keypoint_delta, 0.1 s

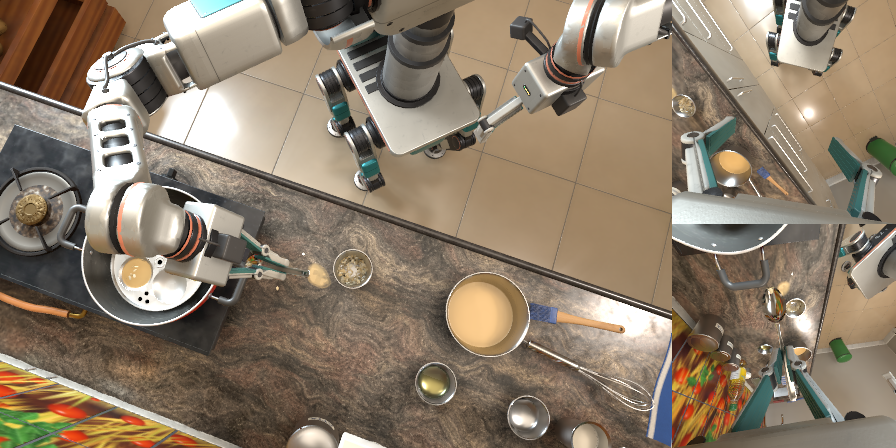R -103 738 75, 51 85 -12, 24 0 97, 8. L 314 778 341, 0 100 0, 90 0 43, 144. Camera 1068, -1 98 19, 100 1 0

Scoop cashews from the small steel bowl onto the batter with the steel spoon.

R579501504486511519478511511 L500500500500500500500500500
